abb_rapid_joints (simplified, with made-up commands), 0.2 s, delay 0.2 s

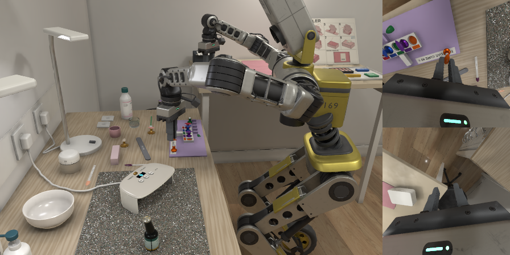R joints 100 72 -73 102 -81 115 -117, 386 -376 918, 0 0 -100, 50 87 0, 35. L joints 119 36 -121 99 111 -74 35, 456 168 812, 1 0 -100, 33 94 1, 12. Torso joints 222. Base. Camera 240 1172 1314, 13 -90 -42, -99 -15 0
T_ROB_R: MoveAbsJ [100.2,72.2,-73.0,102.2,-80.5,115.1,-117.2], v10, fine, tool0;
T_ROB_R: g_MoveTo 35.0;
T_ROB_L: MoveAbsJ [119.3,35.7,-121.1,99.2,111.4,-74.4,34.9], v10, fine, tool0;
T_ROB_L: g_MoveTo 11.9;
Set_torso [222.1];
Set_base [0.0,0.0,0.0];

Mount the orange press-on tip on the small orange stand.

T_ROB_R: MoveAbsJ [100.2,72.2,-73.0,102.2,-80.5,115.1,-117.3], v10, fine, tool0;
T_ROB_L: MoveAbsJ [116.6,35.7,-121.8,99.4,109.5,-72.3,35.4], v60, fine, tool0;
T_ROB_L: g_MoveTo 9.8;
